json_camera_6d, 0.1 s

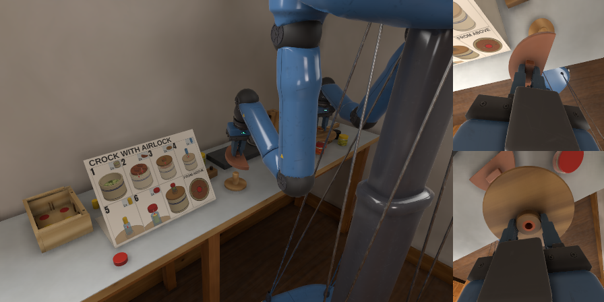R 471 -113 1462, -1 89 45, 94 -14 31, 47. L 39 1 1086, -13 76 64, 96 -7 28, 16. Base. Camera 1487, 1 -89 -45
{"right": {"position": [0.471, -0.113, 1.462], "rotation": [-0.346, -0.424, 0.837, 0.938, -0.144, 0.314], "gripper": 0.047}, "left": {"position": [0.039, 0.001, 1.086], "rotation": [-0.256, -0.651, 0.715, 0.959, -0.075, 0.275], "gripper": 0.016}, "base": [0.000, 0.000, 0.000]}

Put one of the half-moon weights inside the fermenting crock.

{"right": {"position": [0.468, -0.115, 1.458], "rotation": [-0.346, -0.426, 0.836, 0.938, -0.151, 0.311], "gripper": 0.037}, "left": {"position": [0.036, 0.002, 1.083], "rotation": [-0.257, -0.654, 0.712, 0.959, -0.080, 0.272], "gripper": 0.000}, "base": [0.002, -0.001, -0.002]}
